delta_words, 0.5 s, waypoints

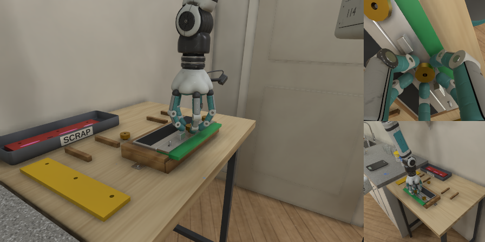R 28 194 542, 0 100 0, -43 0 -90, 36, tips 0 -26 146, 25 -8 147, 16 21 147, -15 21 146, -25 -8 146. Base. Camera 258, 1 32 95, 100 -3 0

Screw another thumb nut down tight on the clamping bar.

R right 0 ccw 58 close 7t500504500i495502500m497496500r503496500l504501500
